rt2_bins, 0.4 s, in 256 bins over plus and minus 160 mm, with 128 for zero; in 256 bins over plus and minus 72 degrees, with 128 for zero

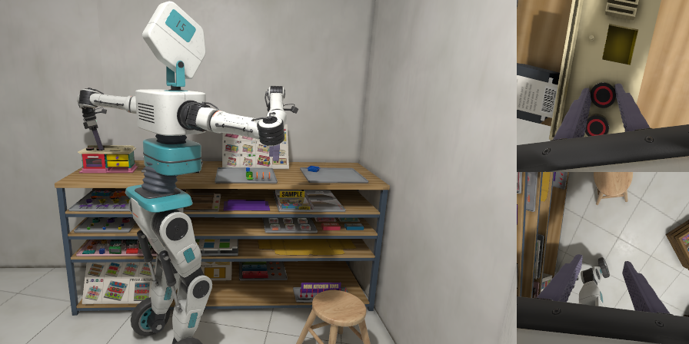R 352 -327 240, 0 0 -100, -48 -88 0, 70. L -65 739 143, 22 -5 -97, -22 -98 0, 42. Base. Camera -630 -1461 565, 60 76 -26, 79 -62 2

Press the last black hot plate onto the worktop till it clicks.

0 128 128 128 128 128 128 115 128 128 129 128 128 128 190 128 128 128
